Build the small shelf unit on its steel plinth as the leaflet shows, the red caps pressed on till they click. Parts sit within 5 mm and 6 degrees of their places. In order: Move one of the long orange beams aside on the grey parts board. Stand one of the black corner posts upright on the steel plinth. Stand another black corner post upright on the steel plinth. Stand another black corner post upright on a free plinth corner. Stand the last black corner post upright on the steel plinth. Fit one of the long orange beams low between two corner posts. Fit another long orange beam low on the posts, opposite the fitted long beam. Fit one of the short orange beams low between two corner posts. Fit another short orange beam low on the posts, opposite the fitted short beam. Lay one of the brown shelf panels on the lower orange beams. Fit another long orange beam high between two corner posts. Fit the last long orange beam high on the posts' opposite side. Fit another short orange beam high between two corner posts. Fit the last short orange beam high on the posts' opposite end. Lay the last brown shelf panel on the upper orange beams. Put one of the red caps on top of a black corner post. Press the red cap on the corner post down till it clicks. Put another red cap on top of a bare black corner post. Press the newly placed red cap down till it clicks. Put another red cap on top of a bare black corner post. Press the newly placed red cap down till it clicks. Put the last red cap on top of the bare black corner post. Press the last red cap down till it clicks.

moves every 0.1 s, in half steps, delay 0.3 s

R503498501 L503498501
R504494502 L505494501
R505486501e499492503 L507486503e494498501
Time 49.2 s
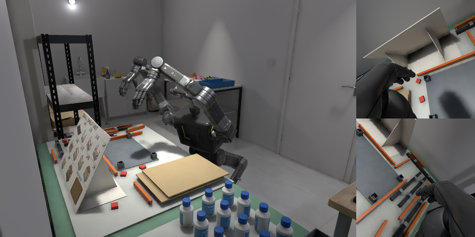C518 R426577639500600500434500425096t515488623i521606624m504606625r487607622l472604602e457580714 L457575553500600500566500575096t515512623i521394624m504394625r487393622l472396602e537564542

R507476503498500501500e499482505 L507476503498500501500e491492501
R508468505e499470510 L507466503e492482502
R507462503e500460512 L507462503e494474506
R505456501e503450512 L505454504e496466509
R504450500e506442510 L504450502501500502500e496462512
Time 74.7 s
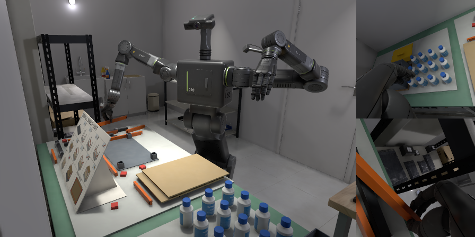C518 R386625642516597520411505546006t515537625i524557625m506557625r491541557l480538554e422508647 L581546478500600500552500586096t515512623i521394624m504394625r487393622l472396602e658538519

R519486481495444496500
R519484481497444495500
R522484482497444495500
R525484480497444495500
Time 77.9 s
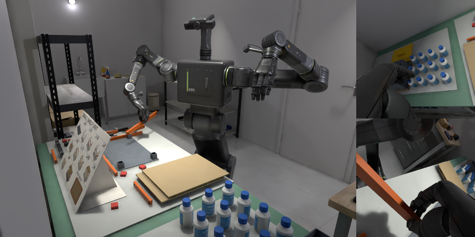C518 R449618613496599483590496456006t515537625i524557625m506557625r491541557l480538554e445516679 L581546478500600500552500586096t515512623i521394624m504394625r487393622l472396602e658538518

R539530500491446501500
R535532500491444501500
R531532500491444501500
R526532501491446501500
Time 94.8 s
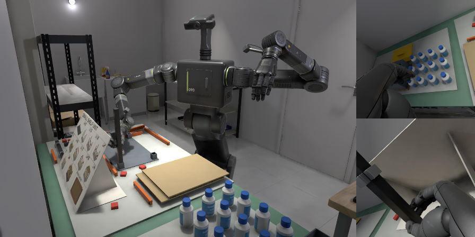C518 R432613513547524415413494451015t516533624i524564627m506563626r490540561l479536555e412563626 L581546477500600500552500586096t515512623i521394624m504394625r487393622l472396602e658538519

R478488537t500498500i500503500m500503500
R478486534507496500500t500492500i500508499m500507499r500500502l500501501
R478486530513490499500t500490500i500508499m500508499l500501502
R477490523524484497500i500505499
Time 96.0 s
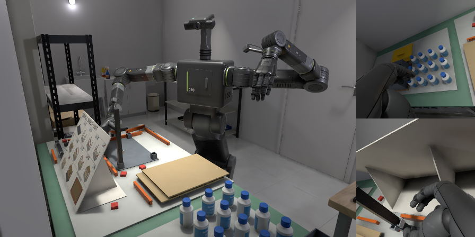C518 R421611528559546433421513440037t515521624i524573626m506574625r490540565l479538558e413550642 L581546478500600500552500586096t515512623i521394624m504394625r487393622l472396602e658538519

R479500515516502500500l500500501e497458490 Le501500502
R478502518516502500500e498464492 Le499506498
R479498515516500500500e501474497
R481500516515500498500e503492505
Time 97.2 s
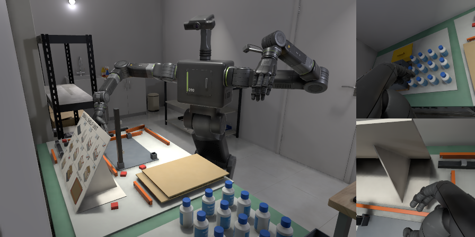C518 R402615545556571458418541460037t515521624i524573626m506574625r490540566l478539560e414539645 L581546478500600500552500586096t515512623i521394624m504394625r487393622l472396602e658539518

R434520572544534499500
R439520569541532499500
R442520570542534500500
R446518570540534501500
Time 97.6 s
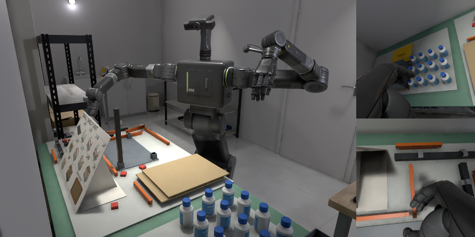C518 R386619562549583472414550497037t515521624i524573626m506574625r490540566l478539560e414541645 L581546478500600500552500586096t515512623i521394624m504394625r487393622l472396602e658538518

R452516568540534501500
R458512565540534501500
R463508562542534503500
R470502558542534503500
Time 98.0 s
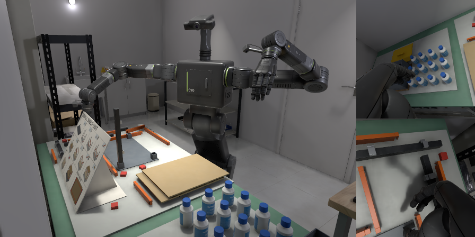C518 R374623577544589485417546531037t515521624i524573626m506574625r490540566l478539560e412540640 L581546477500600500552500586096t515512623i521394624m504394625r487393622l472396602e658538518

R475500552543534505500
R482500544543532505500
R487504533544530506500e491522438 Le500498500
R492510521545528508500e493534427
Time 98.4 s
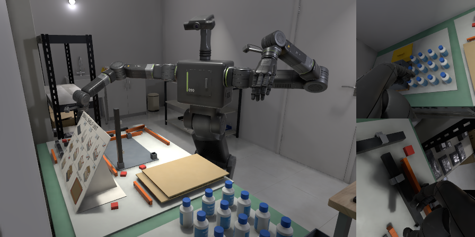C518 R366624591541591500428532562037t515521624i524573626m506574625r490540566l478539560e410540633 L581546478500600500552500586096t515512623i521394624m504394625r487393622l472396602e658538519

R498514513541524506500
R499508503524514504500
hold
hold
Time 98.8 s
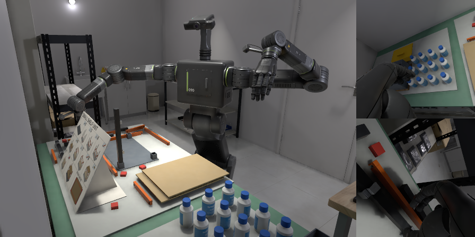C518 R363626598538590520443506582037t515521624i524573626m506574625r490540566l478539560e409543620 L581546478500600500552500586096t515512623i521394624m504394625r487393622l472396602e658538519

hold
hold
R503514501t500501500i500497499m500499500
R503530501t500504500i500495499m500495500
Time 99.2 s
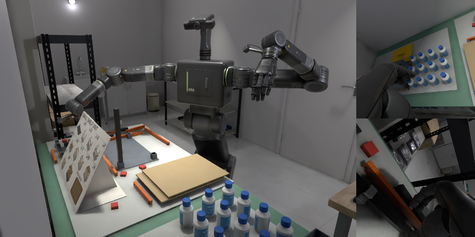C518 R363627598538589524446500584037t515521624i524573626m506574625r490540566l478539560e408546614 L581546477500600500552500586096t515512623i521394624m504394625r487393622l472396602e658537519

R503540501502498499500
R502538499t500502500i500499500m500499500
R500528500t500508499i500497500m500497499r500500499l501500499
R500520500t500501500i500501500m500499500r500500501l501500500
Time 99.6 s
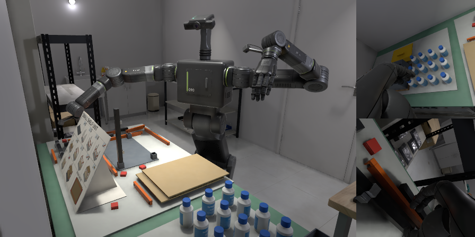C518 R364631599538589524446500584032t516523624i524570625m506571625r490540566l478539560e409547613 L581546477500600500552500586096t515512623i521394624m504394625r487393622l472396602e658537519

R501514502t500508498i500497499m500495499r500500499l500500499
R503514501t499497500i500501500m500500501r500500501l500500501
R500514500t499497501i500500501
R500514500i500501501
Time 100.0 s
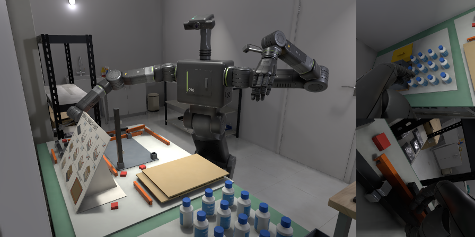C518 R364637599538589525445500584025t516528624i524568625m506568625r490540566l479539559e409551610 L581546477500600500552500586096t515512623i521394624m504394625r487393622l472396602e658537519

R500514500m500501500
R500514500
R500512500l500500499
hold
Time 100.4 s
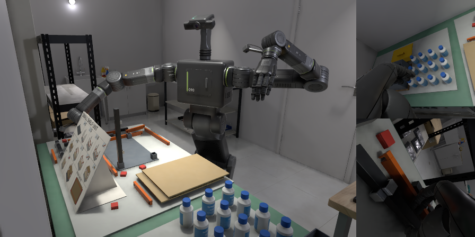C518 R364639599538589525445500584027t515525625i523568625m506568626r490540566l479539560e409553609 L581546477500600500552500586096t515512623i521394624m504394625r487393622l472396602e658537519

Ri501502500
hold
Rm501501501
R501510502t500507500i500496501m501496501
Ri500496500
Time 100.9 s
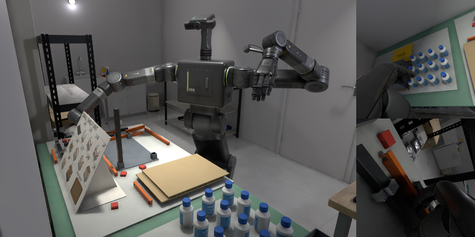C518 R364640599537589526446498584027t515525625i523567625m505568625r490540566l479539559e410554608 L581546477500600500552500586096t515512623i521394624m504394625r487393622l472396602e658537519

R501512502t500506500i500495500m501496500
Rt500506500i500496500m501496500
Rt500501499i500499500m501496500
Rt501505498i500498499m501500500
Rt501513496i499495498m500498499r500501498l500500499
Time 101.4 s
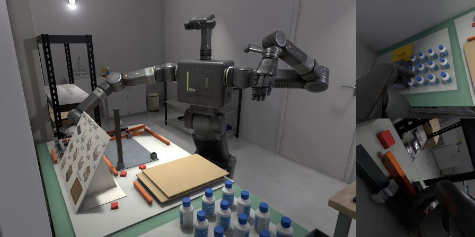C518 R364640599537589527445498584018t515531625i524563625m506564625r490540566l479539559e410554608 L581546477500600500552500586096t515512623i521394624m504394625r487393622l472396602e658537519

Rt502521493i499493497m500495497r500500497l501500497
Rt503523492i498491497m500494497
R499510503r500500497l501501497
Rt503521493m500494498r500500497l501500497
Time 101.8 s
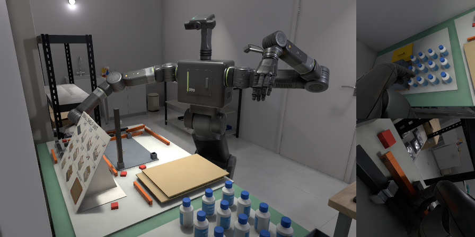C518 R364640598537589526445498584015t514531625i524561625m506562624r490540565l479539559e410554608 L581546477500600500552500586096t515512623i521394624m504394625r487393622l472396602e658537519

hold
Rr500500497l500500498
hold
hold
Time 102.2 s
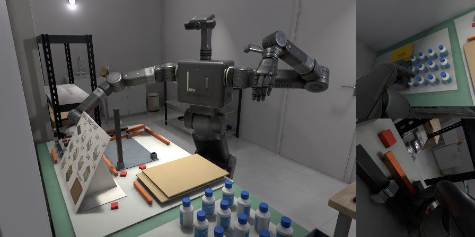C518 R364640598537589526445498584014t514532624i523561625m505561624r491540561l480539555e410554608 L581546477500600500552500586096t515512623i521394624m504394625r487393622l472396602e658537519

Ri499494498m500497499r499500498l501499501
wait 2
Ri499493498m501496499
hold
Ri499493498m500497499
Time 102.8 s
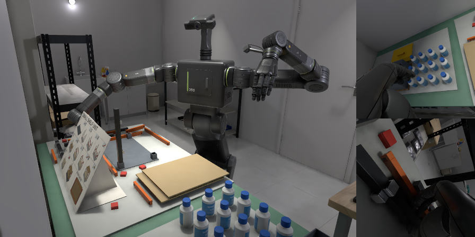C518 R364640598538589526445499584014t514533624i523562625m505562624r490540559l479539554e410554608 L581546477500600500552500586096t515512623i521394624m504394625r487393622l472396602e658537519

hold
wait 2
R499500505
R499492505
R499474505
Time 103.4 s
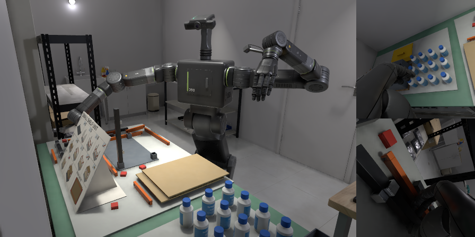C518 R364640598538589526445499584014t514533624i523563625m505563624r490540558l479539554e410554608 L581546477500600500552500586096t515512623i521394624m504394625r487393622l472396602e658537519

R501456502i499490497l500499500
R502444499t503516494e495466522
R502444499e496468521
R502462499e497480511
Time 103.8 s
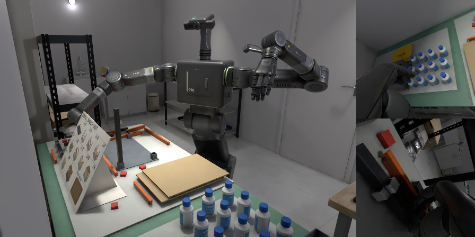C518 R364639599538589526445499584014t515535624i524565626m505564624r490540558l479539554e409553610 L581546477500600500552500586096t515512623i521394624m504394625r487393622l472396602e658537519

Rm500496499e500488504
Rt502515495m500497499
hold
hold
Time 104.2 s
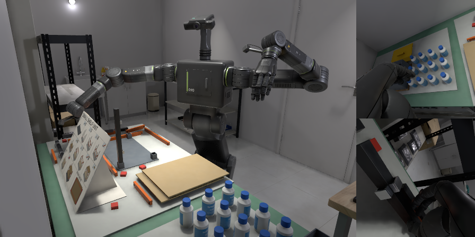C518 R364629599538589525445500584013t515536623i524565626m505564624r490540558l479538554e409547614 L581546477500600500552500586096t515512623i521394624m504394625r487393622l472396602e658538519

hold
hold
R502496499
hold
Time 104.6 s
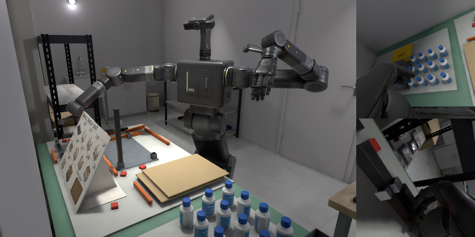C518 R364629599538589525445500584013t514536624i524565626m505564625r490540558l479538554e409546614 L581546477500600500552500586096t515512623i521394624m504394625r487393622l472396602e658538519

hold
R503492498490496495500
R508484498478490487500
R519474493469484479500
R531468486464476475500
R547462477463470473500
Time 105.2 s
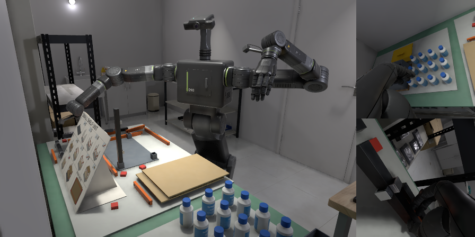C518 R364628598540589522444505583013t514536624i524565626m505564625r490540558l479538554e408546615 L581546477500600500552500586096t515512623i521394624m504394625r487393622l472396602e658538519

R557458470464468475500
R566456463466466474500
R570456458467464476500
R574454456468462475500
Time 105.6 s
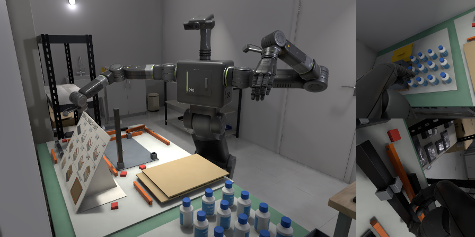C518 R370623595551586510435530570013t514537624i524565626m505564625r490540558l479538554e409542628 L581546478500600500552500586096t515512623i521394624m504394625r487393622l472396602e658538519

R578450455470460474500
R580450454470460474500
R582452451471460475500
R582456451471460475500
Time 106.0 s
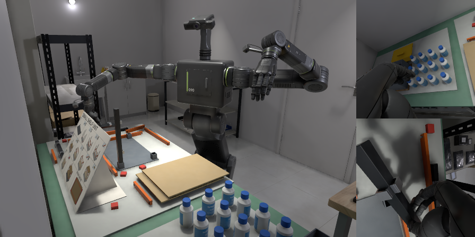C518 R387613586565576506428558538013t514537624i524566626m505565625r490540558l479538554e412541639 L581546478500600500552500586096t515512623i521394624m504394625r487393622l472396602e658538519

R583458448471458475500
R583462448471458475500
R584466445473458474500e496492481
R584470445472460473500e493490476 Le499502498
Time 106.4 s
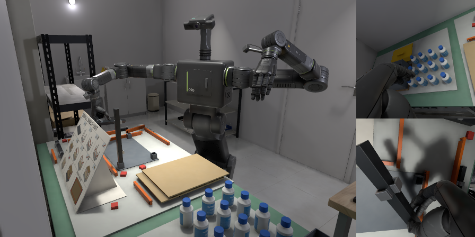C518 R404603577574566511433574504013t514537623i524566626m505565625r490540558l479538554e413540643 L581546478500600500552500586096t515512623i521394624m504394625r487393622l472396602e658538519

R583472443470460474500e491490473
R581478444470462474500
R581480444470462474500
R579484445468464475500
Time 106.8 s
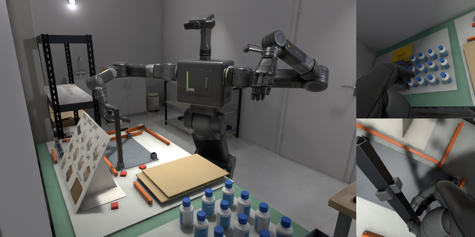C518 R421596567580556522451582471013t514537623i524566626m505565625r490540558l479538554e412539640 L581546478500600500552500586096t515512623i521394624m504394625r487393622l472396602e658537519

R578486444467464476500
R575492446466464474500
R573494447466466474500
R571498448463468473500e493514446
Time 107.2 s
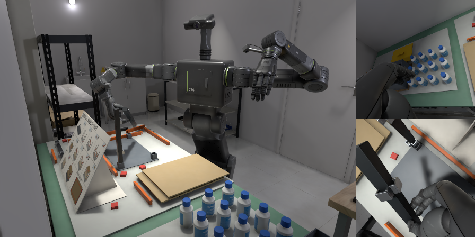C518 R438592556582548533477579443013t514537623i524566626m505565625r490540558l479538554e410539633 L581546477500600500552500586096t515512623i521394624m504394625r487393622l472396602e658537519

R569500447461470474500e496516446
R563502450459472475500e497520453
R558502456456476477500
R547506462454478478500
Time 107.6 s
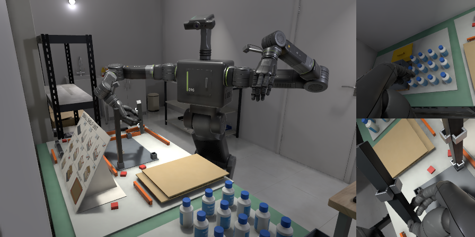C518 R452591546580543542507564423013t514537623i524566626m505565625r490540558l479538554e409541623 L581546477500600500552500586096t515512623i521394624m504394625r487393622l472396602e658538519

R538504470451482481500
R527508479454488486500
R518508487457492491500
R510508494464496494500
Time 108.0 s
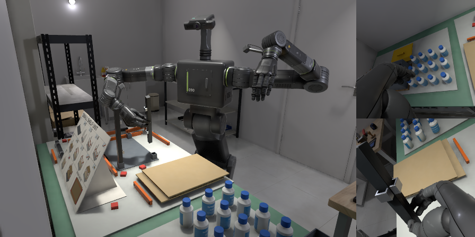C518 R463592538579543544527539412013t513537623i524566626m505565625r490540558l479538554e408546614 L581546477500600500552500586096t515512623i521394624m504394625r487393622l472396602e658538519

R506508499471500499500
R503508501479502501500
R500504500486502499500
R498502501
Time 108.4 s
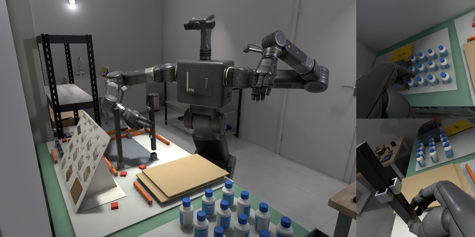C518 R467594534580550534536507407013t513537623i524566626m505565625r490540558l479538554e409552614 L581546477500600500552500586096t515512623i521394624m504394625r487393622l472396602e658538519

hold
R498498501500500500500
hold
hold
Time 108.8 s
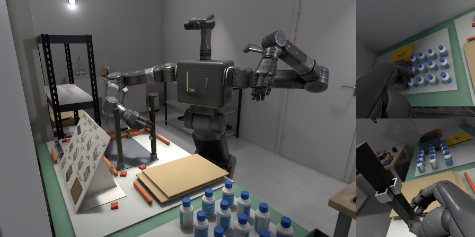C518 R467595534580553529535499406013t513537623i524566626m505565625r490540558l479538554e409554617 L581546477500600500552500586096t515512623i521394624m504394625r487393622l472396602e658538519

hold
hold
R498498501
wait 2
R498500501503502501500
R499502503504506502500
R499504503504508502500
R500504504504508502500
hold
